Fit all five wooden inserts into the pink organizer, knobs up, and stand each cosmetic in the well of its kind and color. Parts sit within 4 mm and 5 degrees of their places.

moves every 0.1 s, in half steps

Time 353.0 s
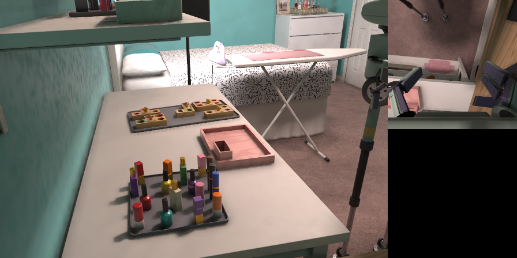C523 R631579448500600500527500404120e716547454

R500500500500500500460
R492500516500500500460
R482498542500500500460e483498488
R468506573500500500460e471492482
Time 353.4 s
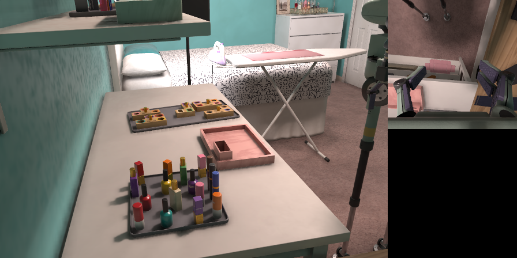C523 R628579454500600500527500404103e715546453

R457522594500500500460e459490476
R451534609500500500460e441492467
R450542615500500500460e424498458
R450542615501500502460e410492459
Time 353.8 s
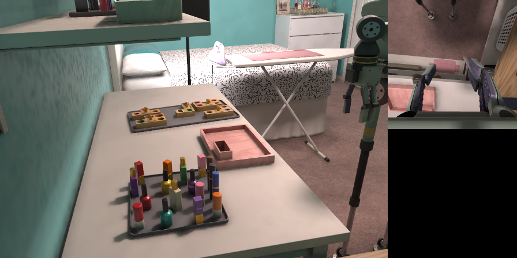C523 R618586476500600499527499404067e703544447

R450544615503500500460e390496456
R450542615503500500464e367504456
R449544613e347512462
R448542616e331514474
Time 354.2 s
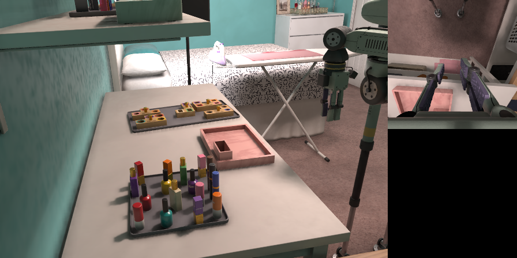C523 R607595499501600499527499404031e676544438

R448544616e320518493
R448542616e317520513
R448542616e323520533
R448542616e326528549
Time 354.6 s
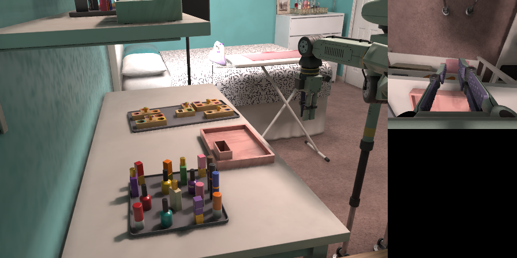C523 R596604523501600499527499404026e638546440

R452542611e348524562
R458536596
R468526570e421510551
R481514540e454516528
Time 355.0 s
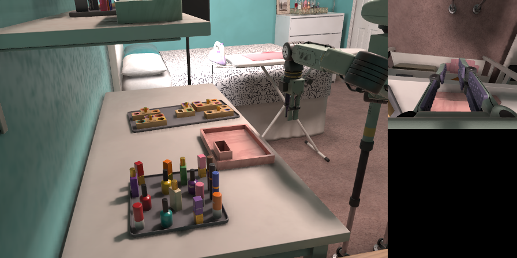C523 R589610541501600499527499404026e612549453

R491506517
hold
hold
hold
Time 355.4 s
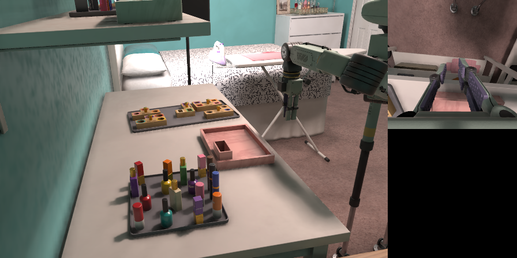C523 R588611542500600500527500404026e609551454

B502497500
B505492500
B510486500
B513481500
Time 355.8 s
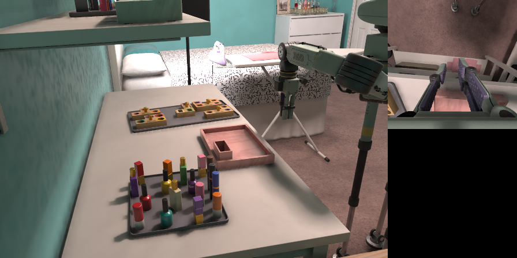C523 R584611545500600500527500404026e607551456

R498502501 B516476500
B519471501
B522467501
B525463501
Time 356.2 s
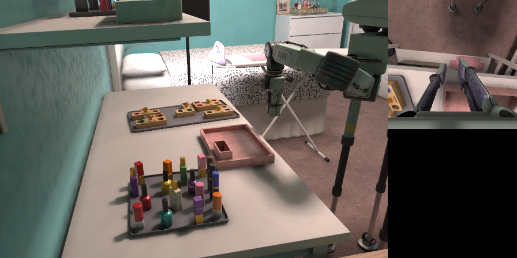C523 R573611554500600500528500404026e596551465

B527461500
B528459500
B529458500
B529457501
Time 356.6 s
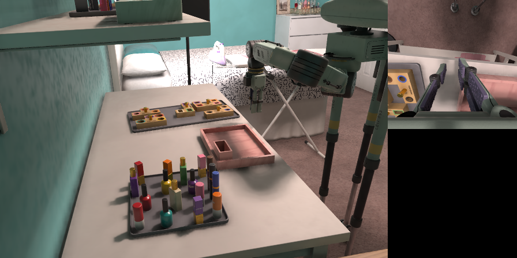C523 R557611568500600500528500404026e581551478

B530456501
B530455501
B529458500
B527460500
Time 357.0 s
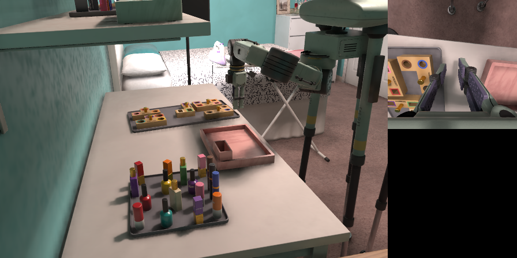C523 R540611582500600500528500404026e564551493

B525463500
B523466500
B521470500
B518474501
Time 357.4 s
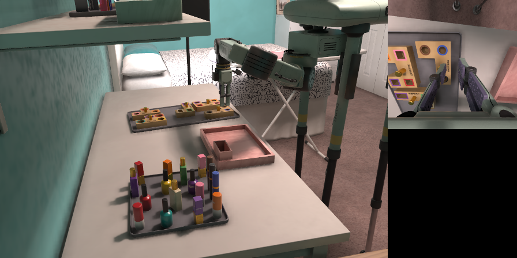C523 R527611593500600500528500404026e550551504

B514479501
B510484500
B507489500
B504494500
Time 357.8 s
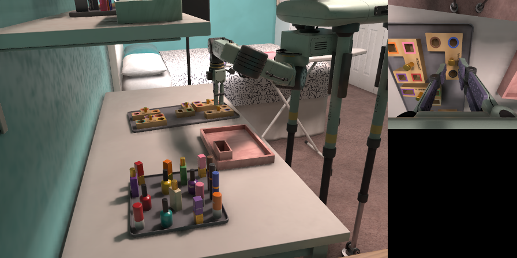C523 R521611597500600500528500404026e543551509

hold
hold
R507504502
R511510504
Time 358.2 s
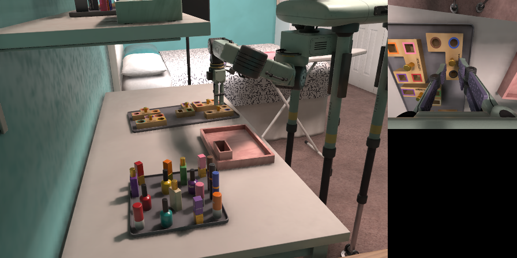C523 R522611597500600500528500404026e543551510

R510524503
R503536500
R500538500
R500530500
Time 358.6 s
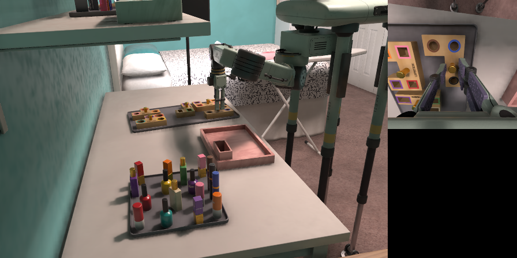C523 R523618598500600500528500404026e542553510

R500516500
R500506500
hold
hold
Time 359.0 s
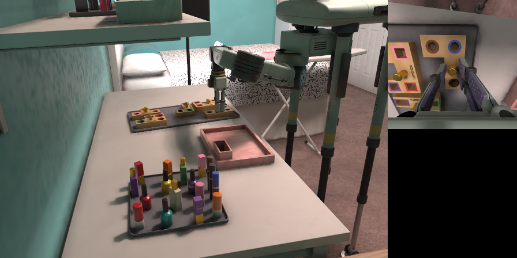C523 R523620598500600500528500404026e541554510

R499500498500502500482
hold
hold
hold
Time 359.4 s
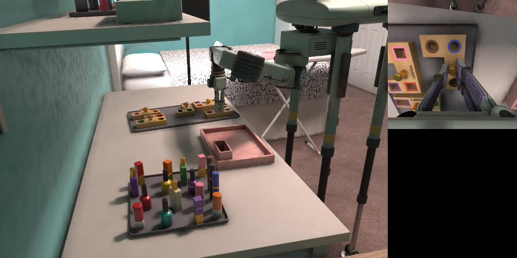C523 R522620598500600500527500404016e541554510

hold
hold
hold
hold
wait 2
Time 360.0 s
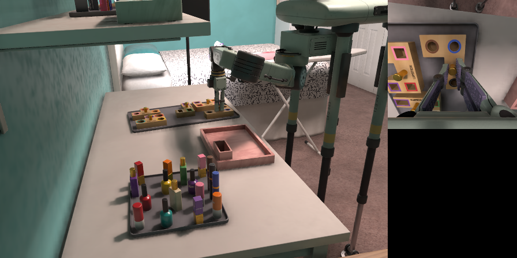C523 R522620598500600500527500404015e541554510

R500474497
R500450490500502500500
R496450465501512502500
R489468437500530500500e552518452
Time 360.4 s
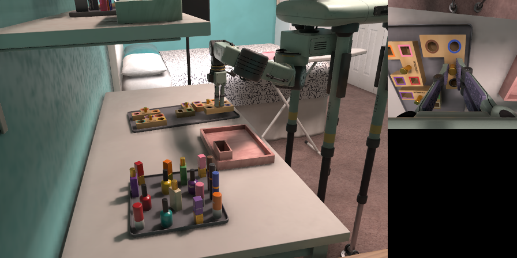C523 R522612595500600500524500403015e545553507

R484484408500552500500e568546437
R482490395500570500500e573562438
R483494389500580500500e581554445
R485494395497582500500e582518459
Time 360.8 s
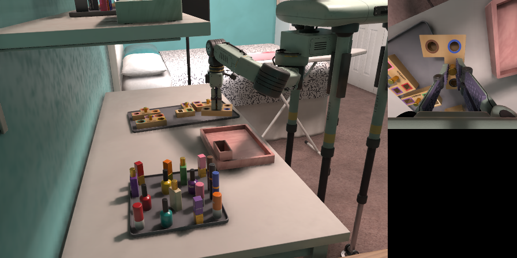C523 R519610574500600502478502402015e561564495

R484496398496584501500e585496467
R483494399497584500500e583486473
R483494399498582501500e575492482
R482494395498584501500e575490485
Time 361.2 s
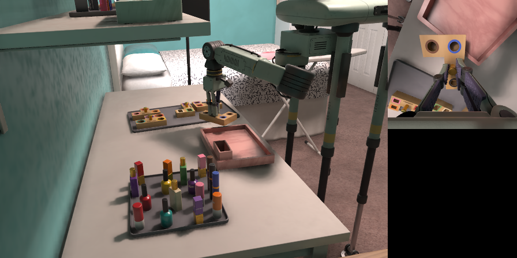C523 R516608553500600501427501432015e578564489

R483498394498580501500e564500488
R484500391497574500500e558492493
R486506410497554500500e542498495
R489508430498534501500e528508496
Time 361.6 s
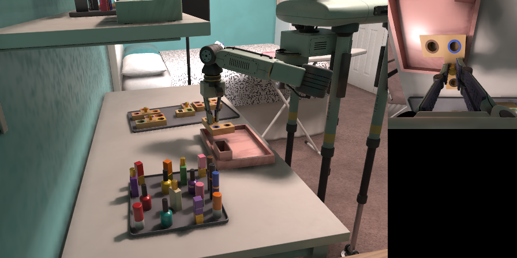C523 R513609531500600501403501476015e590563487

R493506465e509510498
R499502488500504500500e503500500
Re498496501
hold
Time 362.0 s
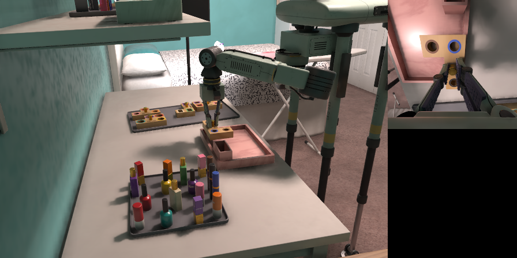C523 R512610527500600500402500482015e592564487

hold
hold
R498500501
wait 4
R502500499
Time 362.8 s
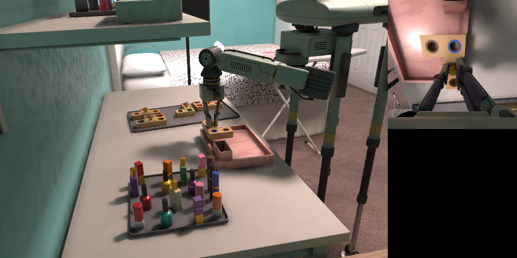C523 R512610527500600500402500482015e592564487

R503504498
R503508498
R500510500
R500512500
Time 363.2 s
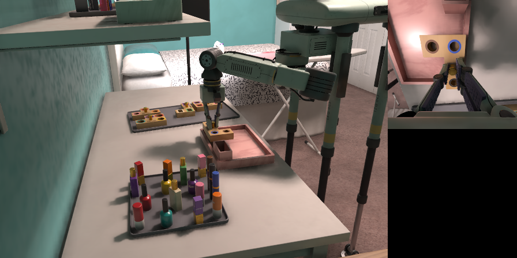C523 R512612527500600500402500482015e592565487

R501512502
R501510502
R500510500
R500510500
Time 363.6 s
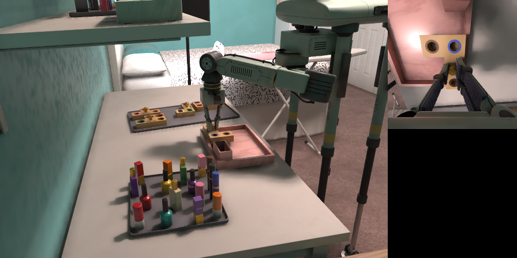C523 R513614527500600500402500482015e592567486

R500510500
R500512500
R500512500
R500512500
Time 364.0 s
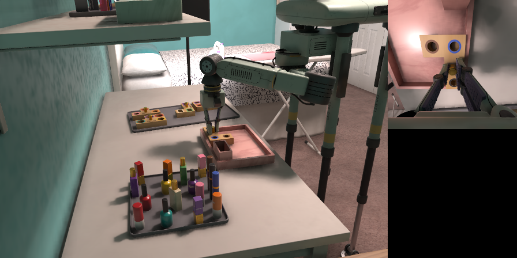C523 R513617527500600500402500482015e592568486

R500508500
R500504500
hold
hold
R500500500500502500511
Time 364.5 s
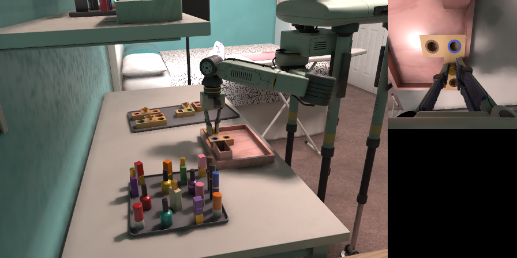C523 R513618527500600501402500482015e592569486

hold
hold
hold
hold
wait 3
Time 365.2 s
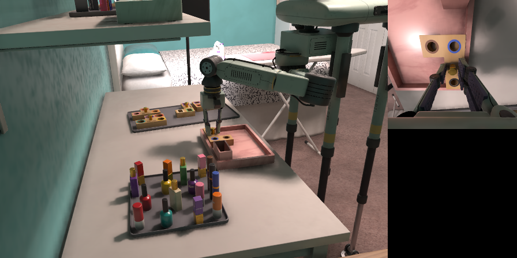C523 R513618527500600501401500483026e592569486

R500474500
R498448501e496468505
R495434506
R487440515e483444513
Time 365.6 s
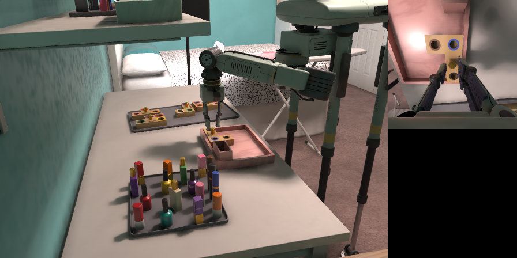C523 R512609527500600500401500483026e591564487

R467462533499498498500e462434519
R448488550e436450522
R428502571500498500500e408474526
R417508582501496502500e391496529
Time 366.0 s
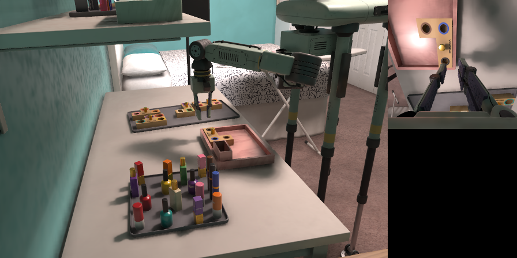C523 R502604537501600500402501482026e578554491

R413508590e381508536
R415510589500496500500e386506545
R410510590498496501500e389500556
R412510589500496503500e397500563
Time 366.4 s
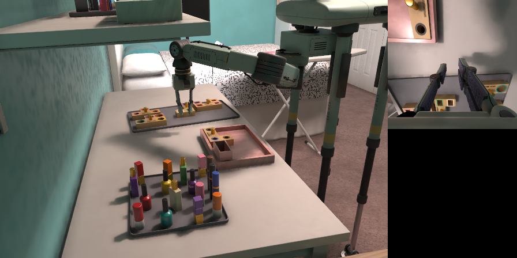C523 R483606556501600500402501479026e554554501

R412508589501496502500e402504569
R410510590501496502500e406504578
R412510589500496503500e413506583
R412510589500496503500e417510589
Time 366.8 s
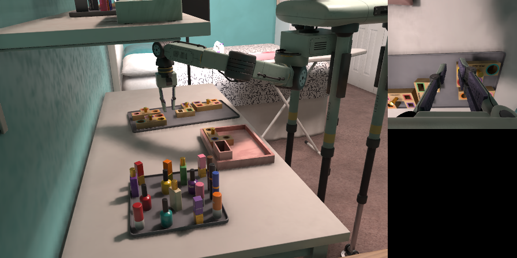C523 R465608574501600500403501476026e534555517

R410510590500496503500e422512599
R412512586500496503500e430514602
R413512587500496503500e438516609
R422514579e448518606
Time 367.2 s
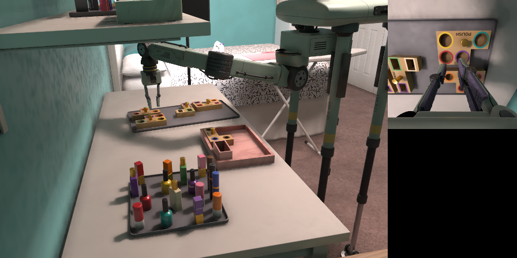C523 R446610592501600500404501473026e518558539

R435514563500498503500e463516592
R455514543
R478508520
hold
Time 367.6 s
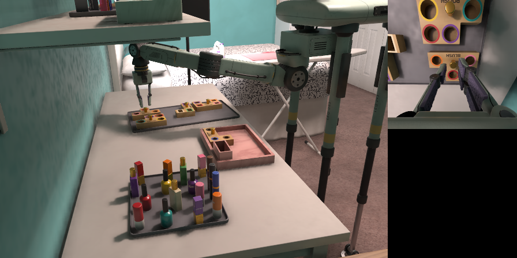C523 R437612602501600499404501473026e512561554

hold
hold
hold
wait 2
R499500498
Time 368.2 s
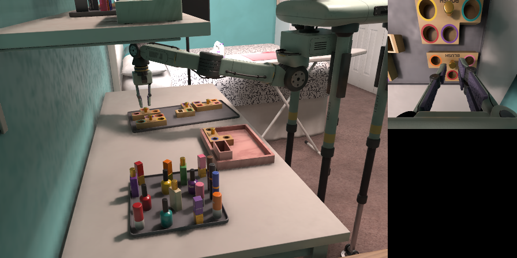C523 R436612602500600499404500473026e512561553

hold
hold
hold
R500518500
R500534500
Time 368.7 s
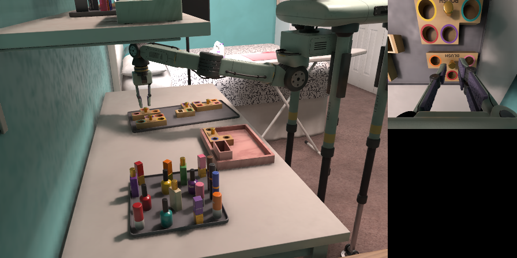C523 R436613602500600499404500473026e512561553

R500538500
R501530502
R501516502
hold
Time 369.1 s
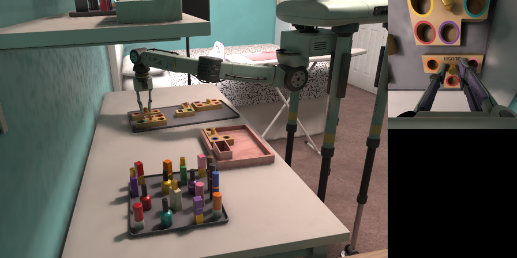C523 R436620602500600499404500473026e511564552

hold
R499500498502500499483
hold
R500500500500500500500
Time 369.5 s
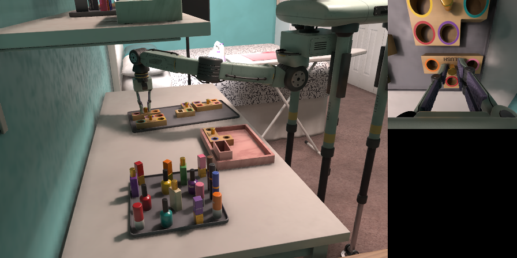C523 R436620602501600500404501473018e511565552

hold
hold
hold
hold
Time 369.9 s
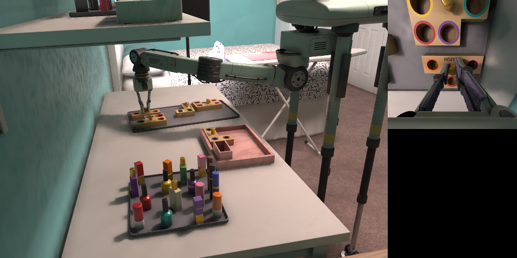C523 R436620602500600500404500473015e511565552

hold
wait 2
R503474498
R508448494e509468495
R527436479501494502500
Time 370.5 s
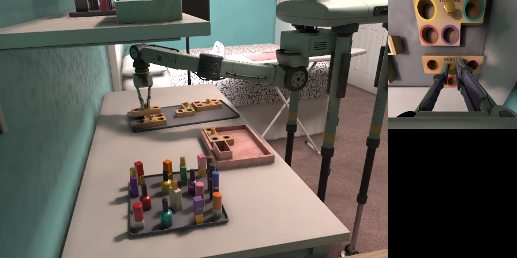C523 R438613601500600500404500472015e512562552

R551444461500488500500
R574452442502480499500
R593458430500472497500e560462395
R602472423500464497500e573462392
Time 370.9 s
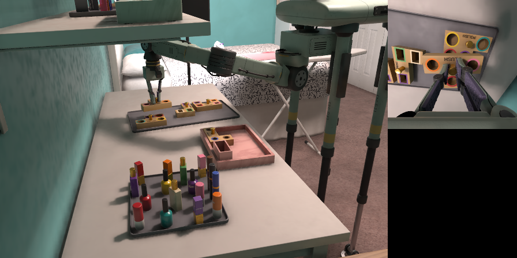C523 R454604589499600500410499457015e521554534

R605486421500460497500
R605494421500456497500
R605496421500454497500e593482410
R611498419500450497500e597502410
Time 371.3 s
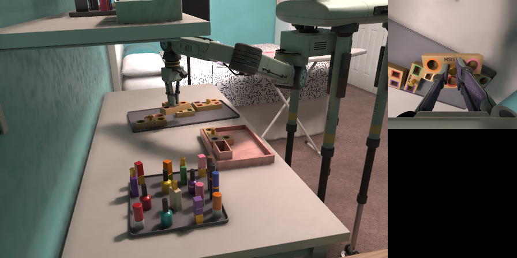C523 R476602572499600500428499431015e540549513

R608496421500450497500e597516417
R609498418500448497500e609508425
R607496419500448497500e620492440
R605496421500448497500e629490448
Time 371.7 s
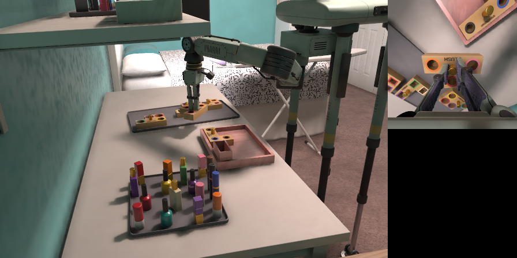C523 R499602556499600500458499409015e563550498

R605496421500450497500e634494457
R607498419500450497500e641500466
R607498419502452499500e648504479
R609500418502454499500e651514489
